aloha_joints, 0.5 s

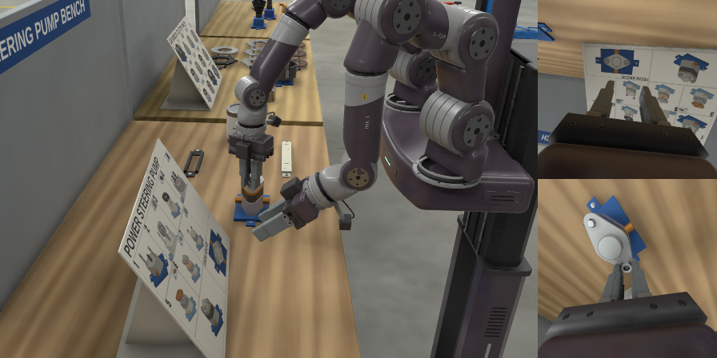R joints -24 34 28 83 0 34 -40, 454 -16 105, 0 0 -100, -90 44 0, 17. L joints 25 9 51 123 -34 -51 -1, 414 247 148, 75 -13 -65, 17 99 0, 45. Torso joints 869. Base. Camera 394 1160 729, 1 -89 -46, -100 -3 2
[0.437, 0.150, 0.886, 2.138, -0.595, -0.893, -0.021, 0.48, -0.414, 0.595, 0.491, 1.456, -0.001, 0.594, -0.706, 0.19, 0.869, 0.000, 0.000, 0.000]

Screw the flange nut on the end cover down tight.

[0.438, 0.150, 0.886, 2.138, -0.595, -0.893, -0.021, 0.48, -0.405, 0.596, 0.491, 1.452, 0.002, 0.590, -0.129, 0.35, 0.869, 0.000, 0.000, 0.000]
